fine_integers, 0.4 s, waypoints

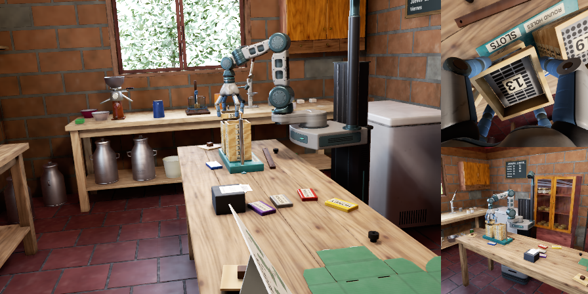R 445 -205 260, 1 0 -100, 98 18 1, 115, tips 0 -67 157, 67 0 158, 0 68 158, -68 0 158. Base. Camera 1103 1839 567, -27 -94 -22, -96 29 -5
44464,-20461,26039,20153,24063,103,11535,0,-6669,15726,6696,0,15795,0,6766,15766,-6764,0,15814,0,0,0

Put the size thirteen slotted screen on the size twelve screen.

43680,-20939,24768,20193,24066,1,10086,0,-5105,15657,4220,0,15677,0,4225,15651,-4463,0,15714,1,0,5
